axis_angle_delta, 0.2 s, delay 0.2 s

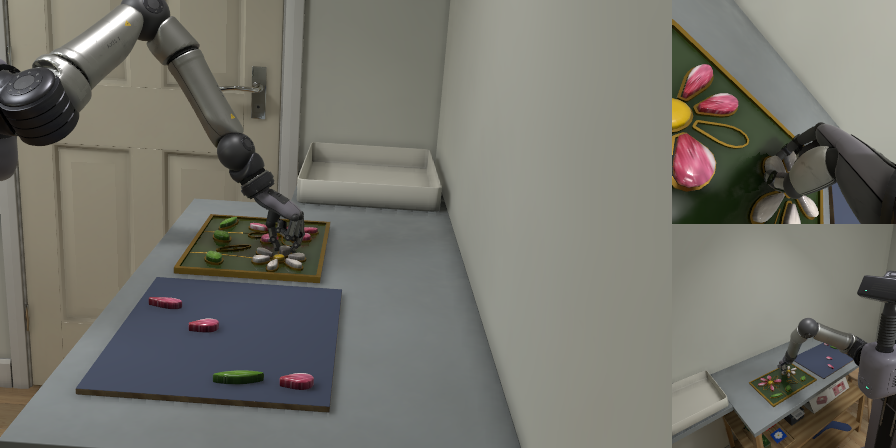R 374 -455 25, 0 0 -100, 20 -98 0, 8, tips 13 25 104, 13 54 105, 5 37 53, -8 36 47. Base. Camera -894 -1115 520, 87 38 -30, 42 -91 5

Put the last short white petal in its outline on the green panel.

position: 0.0 0.1 -0.2; gripper: 1.0; thumb: 0.0 -0.2 0.0; index: 0.0 0.2 0.0; middle: 0.0 0.0 0.0; ring: 0.0 0.0 0.0
base: 0.0 0.0 0.0
